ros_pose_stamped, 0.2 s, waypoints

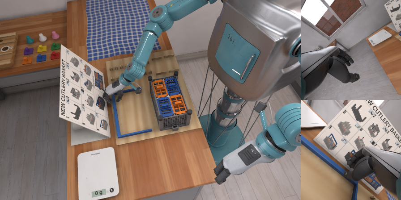R 631 -213 64, 15 -4 -99, 95 -26 15, 22, tips 15 28 124, 21 65 125, 4 66 125. L 480 390 393, 0 0 -100, -100 1 0, 40, tips 15 -19 124, 21 -74 125, 4 -74 125. Base. Camera 731 475 1027, -23 -51 -83, -88 47 -5
right_pose: {position: {x: 0.6306, y: -0.2126, z: 0.0644}, orientation: {x: 0.794, y: 0.604, z: 0.046, w: 0.060}}
right_gripper: {position: 0.0222}
right_thumb: {thumb_x: 0.0150, thumb_y: 0.0279, thumb_z: 0.1241}
right_index: {index_x: 0.0215, index_y: 0.0648, index_z: 0.1249}
right_middle: {middle_x: 0.0039, middle_y: 0.0656, middle_z: 0.1252}
left_pose: {position: {x: 0.4796, y: 0.3903, z: 0.3929}, orientation: {x: 0.704, y: -0.710, z: 0.001, w: 0.000}}
left_gripper: {position: 0.0400}
left_thumb: {thumb_x: 0.0148, thumb_y: -0.0191, thumb_z: 0.1242}
left_index: {index_x: 0.0210, index_y: -0.0739, index_z: 0.1252}
left_middle: {middle_x: 0.0042, middle_y: -0.0743, middle_z: 0.1254}
base: {forward: 0.0000, left: 0.0000, turn_left: 0.000}

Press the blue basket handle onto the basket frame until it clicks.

right_pose: {position: {x: 0.6314, y: -0.2119, z: 0.0594}, orientation: {x: 0.794, y: 0.603, z: 0.047, w: 0.061}}
right_gripper: {position: 0.0225}
right_thumb: {thumb_x: 0.0149, thumb_y: 0.0274, thumb_z: 0.1241}
right_middle: {middle_x: 0.0039, middle_y: 0.0650, middle_z: 0.1252}
left_pose: {position: {x: 0.4796, y: 0.3904, z: 0.3930}, orientation: {x: 0.704, y: -0.710, z: 0.001, w: 0.001}}
left_gripper: {position: 0.0399}
left_thumb: {thumb_x: 0.0146, thumb_y: -0.0188, thumb_z: 0.1240}
left_index: {index_x: 0.0210, index_y: -0.0741, index_z: 0.1252}
left_middle: {middle_x: 0.0043, middle_y: -0.0745, middle_z: 0.1249}
base: {forward: -0.0001, left: 0.0000, turn_left: 0.000}
